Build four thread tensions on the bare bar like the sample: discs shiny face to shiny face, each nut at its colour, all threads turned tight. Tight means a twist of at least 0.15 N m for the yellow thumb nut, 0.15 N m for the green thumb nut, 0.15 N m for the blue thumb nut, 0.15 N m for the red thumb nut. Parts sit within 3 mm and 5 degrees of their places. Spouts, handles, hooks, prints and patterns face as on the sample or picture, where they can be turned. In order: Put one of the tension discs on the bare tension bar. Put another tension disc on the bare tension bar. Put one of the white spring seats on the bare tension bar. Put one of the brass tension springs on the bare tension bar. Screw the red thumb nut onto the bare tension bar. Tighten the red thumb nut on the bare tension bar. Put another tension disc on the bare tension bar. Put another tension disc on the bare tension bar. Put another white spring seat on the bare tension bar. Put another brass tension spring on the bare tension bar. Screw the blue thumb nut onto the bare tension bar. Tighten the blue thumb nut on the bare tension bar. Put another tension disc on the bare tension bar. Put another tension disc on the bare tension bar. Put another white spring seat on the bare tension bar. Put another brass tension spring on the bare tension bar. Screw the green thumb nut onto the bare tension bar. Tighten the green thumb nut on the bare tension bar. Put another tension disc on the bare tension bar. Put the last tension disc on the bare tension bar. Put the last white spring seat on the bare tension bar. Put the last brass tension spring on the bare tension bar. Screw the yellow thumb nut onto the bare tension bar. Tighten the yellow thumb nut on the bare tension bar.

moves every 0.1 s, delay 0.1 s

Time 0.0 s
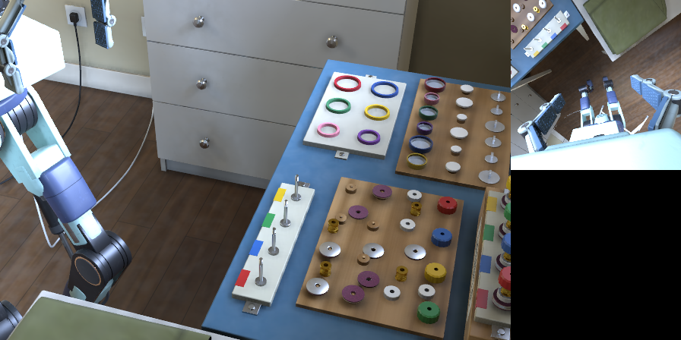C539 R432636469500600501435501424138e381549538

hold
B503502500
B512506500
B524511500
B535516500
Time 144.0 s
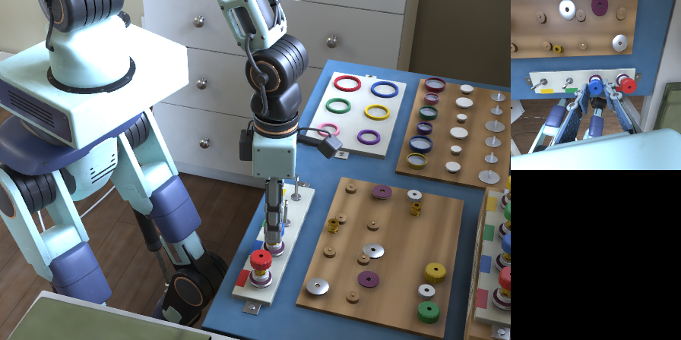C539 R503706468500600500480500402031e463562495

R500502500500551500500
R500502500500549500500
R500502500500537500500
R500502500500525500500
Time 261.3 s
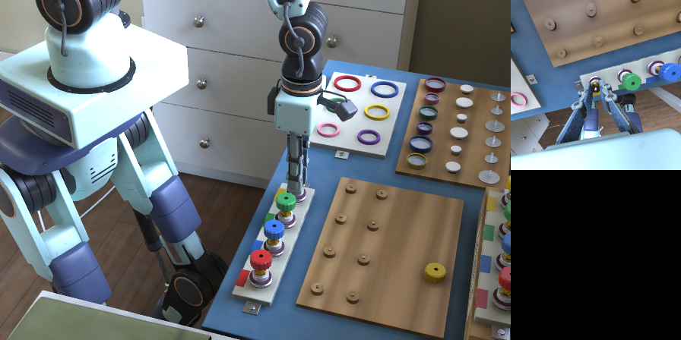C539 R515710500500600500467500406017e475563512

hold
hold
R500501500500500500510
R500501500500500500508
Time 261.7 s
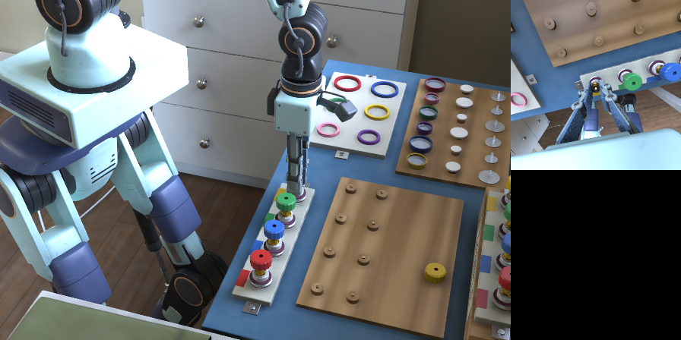C539 R515710500500600500467500406017e475563512

hold
hold
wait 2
R501494500
R502487499500500500516
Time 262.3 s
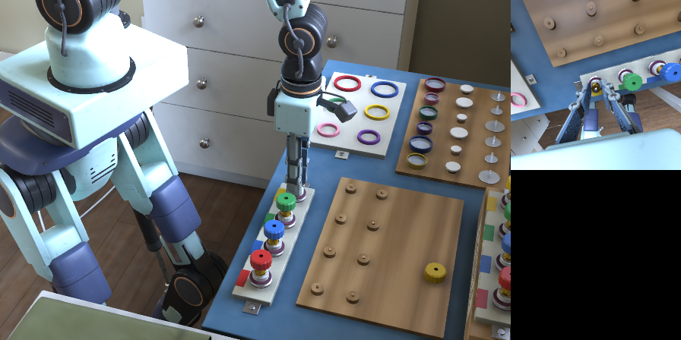C539 R514711500500600500467500406025e475563512

R504479497
R509474493
R520480482
R531490471
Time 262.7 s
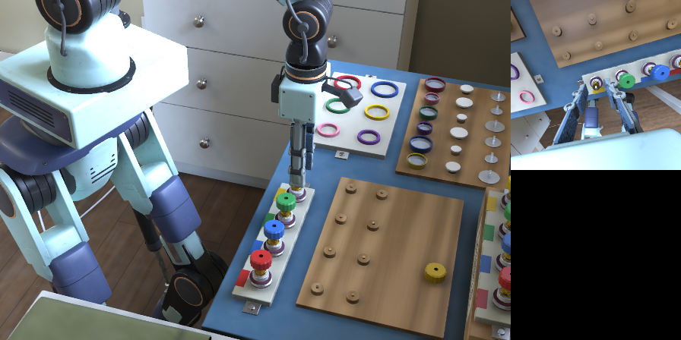C539 R517702499500600500467500406041e470559513

R537498466
R538501465
R538503465
R538505465
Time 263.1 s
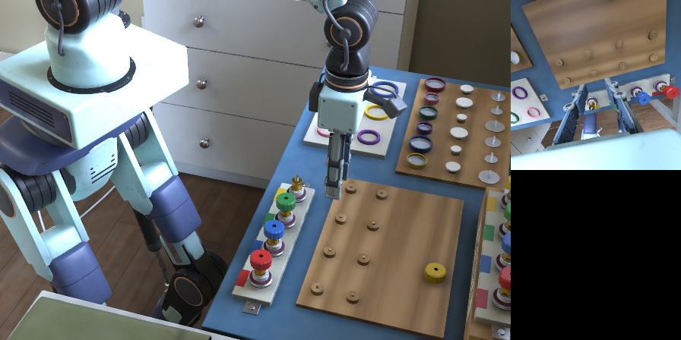C539 R532700485499600500467500406041e476565506

R538508465
R538511465
R537513466
R536513467
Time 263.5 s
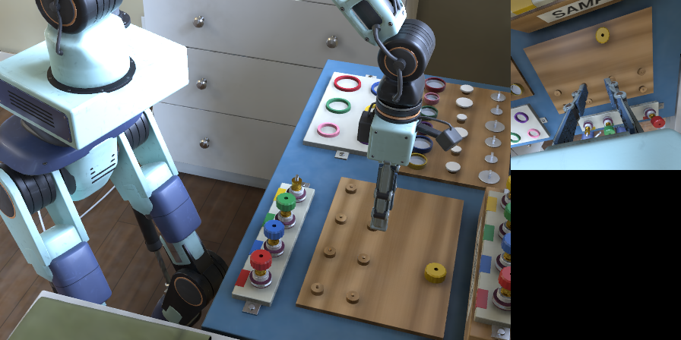C539 R548703469499600501467500406041e487578497

R532512470
R528510475
R519507483
R512504489
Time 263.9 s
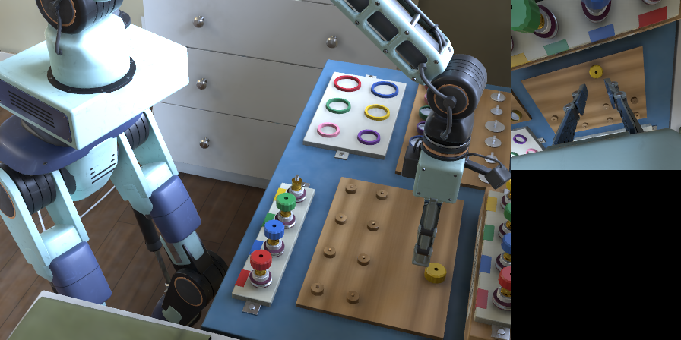C539 R562708455499600501467500406041e496593490

R506502495
R502501498
hold
hold
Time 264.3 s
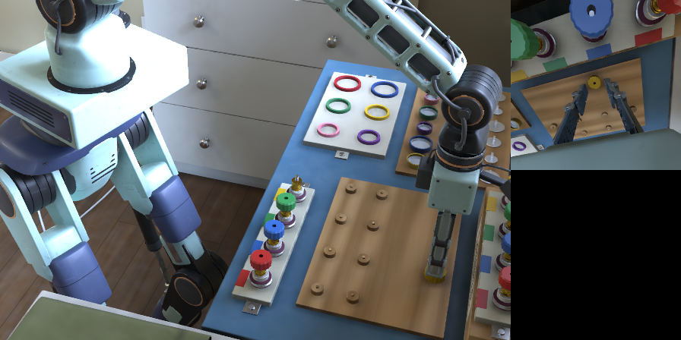C539 R565710452500600500467500406041e497597488

hold
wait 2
R502504502
R503508503
R502512502
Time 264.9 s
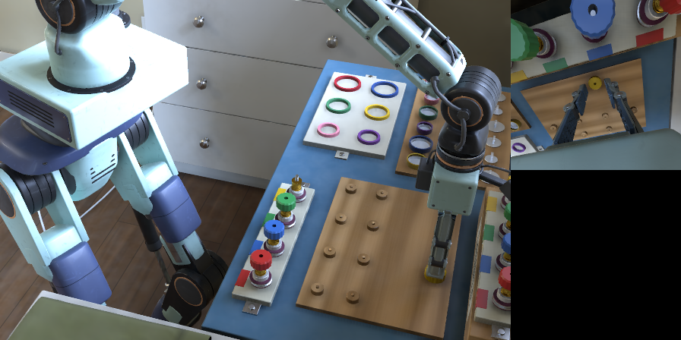C539 R565711453500600500467500406041e498598488

R500514500
R500512500
R500508500
R500504500
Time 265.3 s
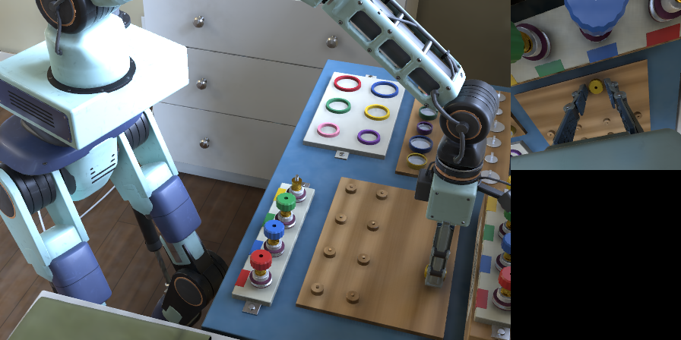C539 R566716453500600500467500406041e499601488

R500501500
hold
R500499500500501500478
R500500500
hold
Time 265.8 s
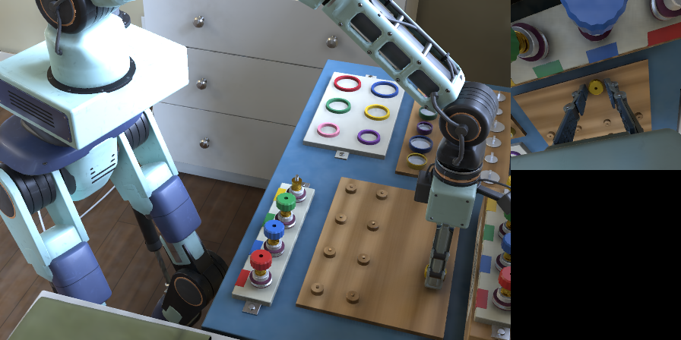C539 R566717453500600500466500406039e499601488

hold
hold
hold
hold
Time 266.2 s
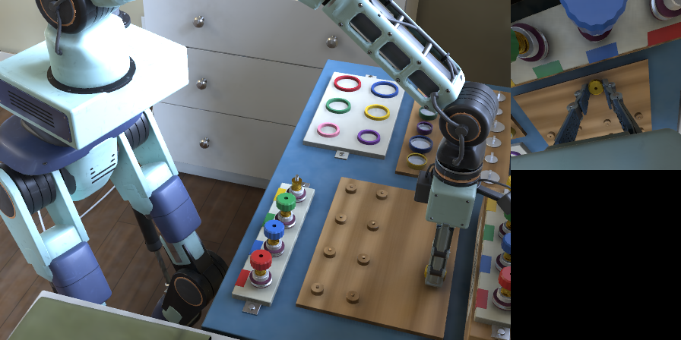C539 R566717453500600500466500406031e499601488

hold
R500494500
R500488501
R497479503
R492473507
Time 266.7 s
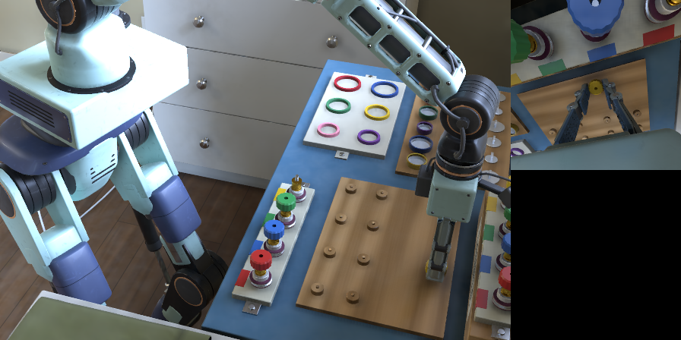C539 R565713453500600500466500406031e499600488

R481475517
R469482527
R463488532
R461491534
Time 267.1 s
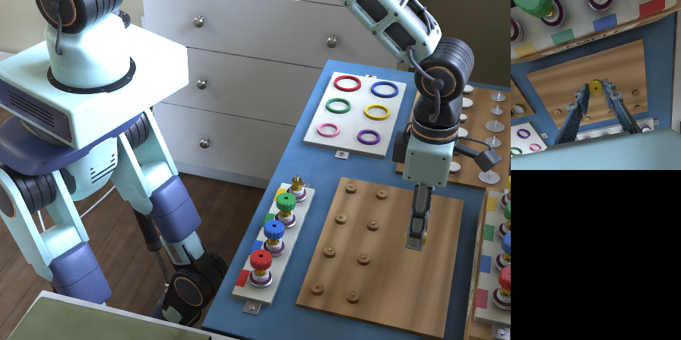C539 R556703462501600499466500406031e492586493

R461493534501499501500
R461493534
R461492534
R461493534
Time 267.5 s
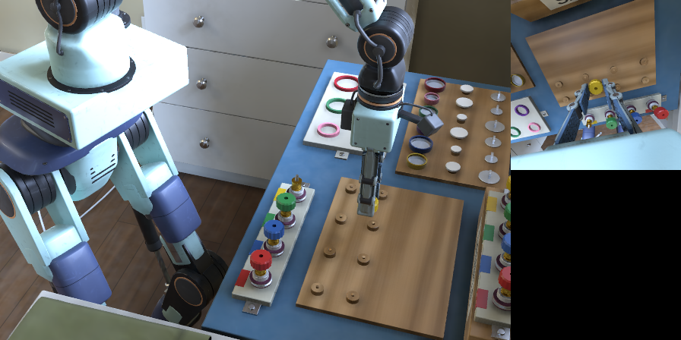C539 R539700478501600500467500406031e481571502

R461496534
R462500533
R466503530
R472505525
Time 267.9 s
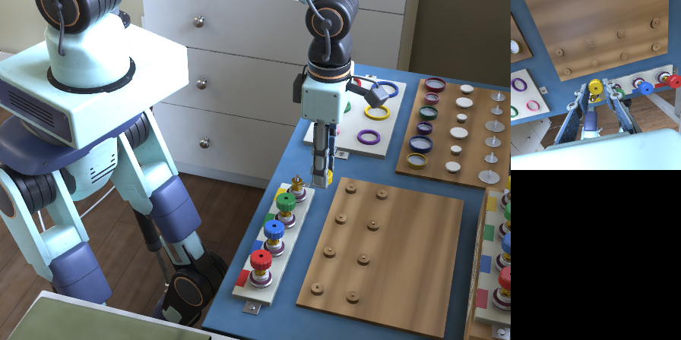C539 R522699493501600500467500406031e471561510

R481505518
R488504511
R494502505
hold
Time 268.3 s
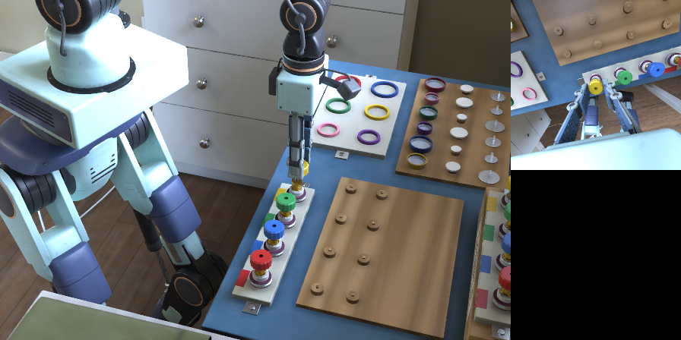C539 R515701500500600500467500406031e468558514

hold
hold
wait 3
R500502500
R500504500
